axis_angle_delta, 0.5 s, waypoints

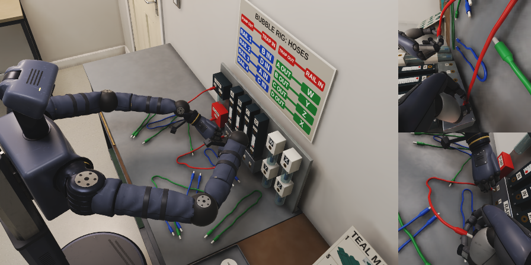R 572 -269 66, -28 -12 -95, 57 78 -26, 1, tips 17 35 106, 19 56 108, 6 45 63, -10 43 56, -22 42 51. L 706 -123 36, 70 -20 -68, 28 96 0, 0, tips 14 -37 124, 16 -56 125, 6 -45 63, -10 -43 56, -22 -41 51. Base. Camera -78 -871 1157, 47 53 -71, 75 -66 0

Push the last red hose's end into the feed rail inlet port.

right position: 0.0 0.0 0.0; gripper: 0.0; thumb: 0.0 0.7 -0.4; index: 0.1 -0.6 -0.4; middle: 0.0 0.0 0.0; ring: 0.0 0.0 0.0; little: 0.0 0.0 0.0
left position: 0.5 -0.1 0.0; rotation: 0.91 0.18 0.37 0.1; gripper: 0.1; thumb: 0.3 -2.5 -1.1; index: 0.6 2.9 -1.5; middle: 0.0 0.0 0.0; ring: 0.0 0.0 0.0; little: 0.1 0.1 0.1
base: 0.0 0.0 -0.1
